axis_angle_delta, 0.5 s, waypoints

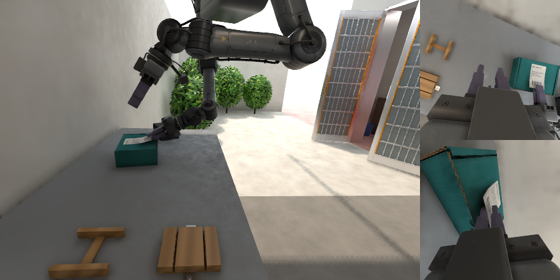R 326 -20 90, 90 -8 -42, 42 -3 91, 10. L 375 227 277, 53 -3 -85, -5 -100 0, 26. Base. Camera 360 835 362, -32 -89 -32, -94 33 5

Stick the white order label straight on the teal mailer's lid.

right position: 0.2 -0.1 0.3; rotation: 0.16 -0.95 -0.26 0.2; gripper: 1.4
left position: 0.0 0.0 0.0
